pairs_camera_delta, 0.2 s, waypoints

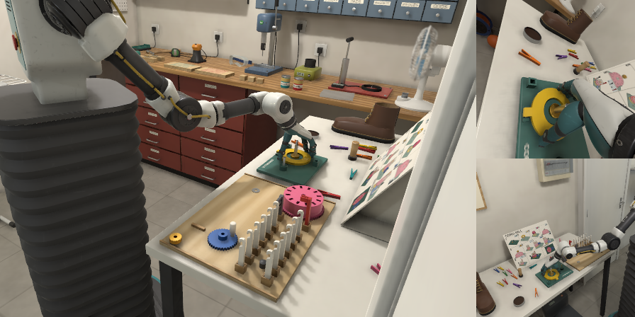R 199 -14 1179, -5 89 44, 89 -16 43, 96, tips 15 -14 122, 21 106 124, 4 107 125, -13 102 122, -28 98 105. Base. Camera 535, 5 -89 -45

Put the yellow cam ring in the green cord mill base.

position x=+1 y=-5 z=-3 rotation rx=+0.0 ry=+0.0 rz=-0.1 grip=-6 thumb thumb_x=-1 thumb_y=+15 thumb_z=+4 index index_x=+0 index_y=-8 index_z=+3 middle middle_x=+1 middle_y=-5 middle_z=+1 ring ring_x=+1 ring_y=-2 ring_z=+0 little little_x=+0 little_y=+0 little_z=+0 | base forward=+0 left=+0 turn_left=+0.0
